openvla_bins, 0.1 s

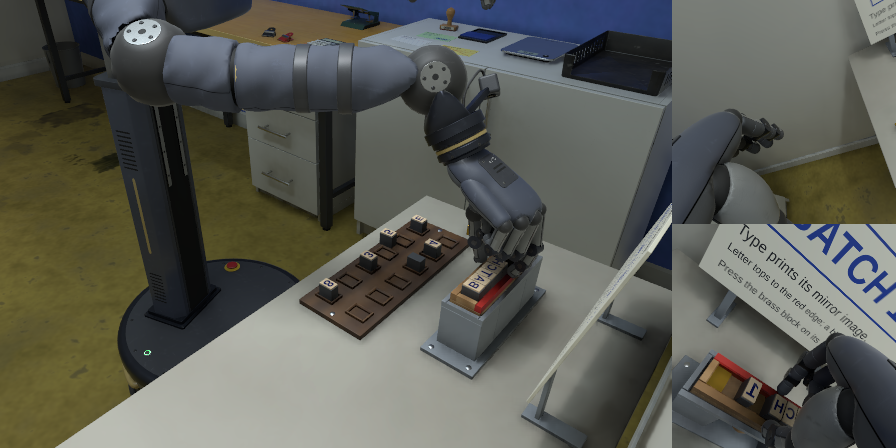R 190 42 640, -1 84 54, 75 36 -56, 15, tips 15 26 124, 16 68 125, 7 45 63, -10 42 56, -22 42 51. L 177 -353 850, 0 84 54, -92 -22 34, 96, tips 15 12 123, 21 -106 124, 4 -106 125, -13 -107 122, -28 -104 102. Base. Camera 481, 0 -84 -54

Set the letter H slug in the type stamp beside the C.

127 122 126 128 128 128 55 128 128 128 128 128 128 128 128 129 128 127 130 128 127 129 128 128 128 128 128 128 255 128 128 128 128 128 128 128 128 128 128 128 128 128 128 128 128 128 128
